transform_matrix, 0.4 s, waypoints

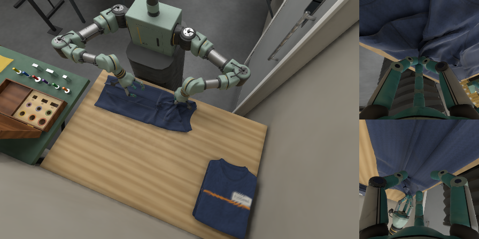R 386 18 900, 0 42 -91, -100 0 0, 56, tips 0 -36 147, 31 18 147, -31 18 147. L 336 268 862, 0 -32 -95, 99 -16 5, 2, tips 0 8 148, 7 -5 148, -8 -5 148. Base. Camera 777 414 1822, -32 -8 -94, -36 93 4
right matrix: 0.000 -1.000 0.001 0.386 -0.907 0.001 0.420 0.018 -0.420 -0.001 -0.907 0.900; gripper: 0.056; thumb: 0.000 -0.036 0.147; index: 0.031 0.018 0.147; middle: -0.031 0.018 0.147
left matrix: 0.172 0.985 -0.002 0.336 0.935 -0.164 -0.316 0.268 -0.311 0.052 -0.949 0.862; gripper: 0.002; thumb: 0.000 0.008 0.148; index: 0.007 -0.005 0.148; middle: -0.008 -0.005 0.148
base: 0.000 0.000 0.000

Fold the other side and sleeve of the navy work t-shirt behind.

right matrix: -0.001 -1.000 0.001 0.387 -0.907 0.001 0.420 0.018 -0.420 0.000 -0.907 0.900; gripper: 0.055; thumb: 0.000 -0.035 0.147; middle: -0.031 0.018 0.146
left matrix: 0.173 0.985 0.000 0.335 0.924 -0.162 -0.346 0.274 -0.341 0.060 -0.938 0.862; gripper: 0.006; thumb: 0.000 -0.008 0.140; index: -0.012 0.007 0.136; middle: 0.010 0.006 0.137
